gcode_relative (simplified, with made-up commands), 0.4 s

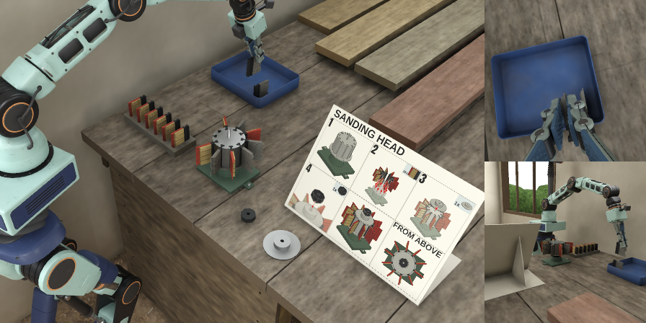R 774 -231 159, 37 -6 -93, -22 -98 -2, 8. Base. Camera -578 -928 1105, 65 35 -68, 50 -87 3

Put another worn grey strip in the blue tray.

G91 G1 X7.7 Y1.8 Z-14.3 A0.0 B0.0 C-2.0 S0.0
